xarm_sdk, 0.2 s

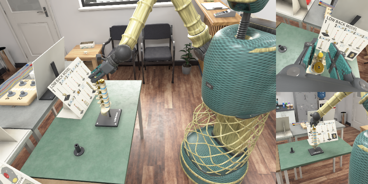R 820 -236 344, 68 -41 -61, -49 -87 3, 34. Base. Camera 885 669 860, -26 -76 -60, -92 38 -8
arm.set_servo_cartesian([820.5, -236.1, 344.0, 177.2, -52.6, -27.3])
arm.set_gripper_position(261)
base.move(0.0, 0.0, 0.0)

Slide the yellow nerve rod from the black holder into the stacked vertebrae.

arm.set_servo_cartesian([804.9, -227.0, 358.7, 177.3, -52.5, -27.4])
